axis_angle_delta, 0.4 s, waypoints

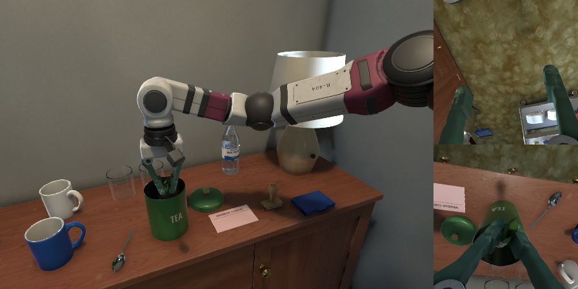R 480 -433 173, 0 0 -100, 99 -12 0, 3. L 562 213 143, 0 0 -100, 0 100 0, 100. Camera 542 59 506, -32 -84 -43, -93 37 -2

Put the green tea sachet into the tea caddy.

right position: 0.1 -9.8 0.8; rotation: 0.03 0.05 1.00 3.2; gripper: 0.0
left position: 0.0 -0.1 0.0
